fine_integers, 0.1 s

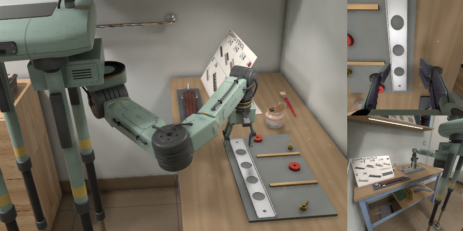R 651 -74 87, 0 1 -100, -100 7 0, 70. Base. Camera 307 -1112 809, 10 87 -49, 99 -14 -4
65092,-7424,8688,-21375,23013,98,6955,0,0,0

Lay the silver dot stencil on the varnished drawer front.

66101,-12253,7718,-21384,23059,-15,6952,3,-2,0
